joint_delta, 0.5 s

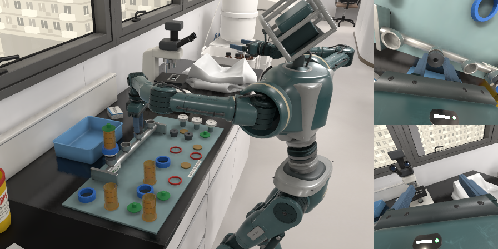R joints 70 103 -69 127 2 -24 -88, 491 -428 1195, 100 1 -1, 1 -100 1, 110. L joints 96 35 -104 70 -81 81 -122, 572 233 957, 0 -1 -100, -39 92 -1, 38. Torso joints 404. Base. Camera -373 1225 1662, 51 -73 -45, -81 -59 3

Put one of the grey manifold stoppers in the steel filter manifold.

R499499502500503500498500 L496500501498502501498511
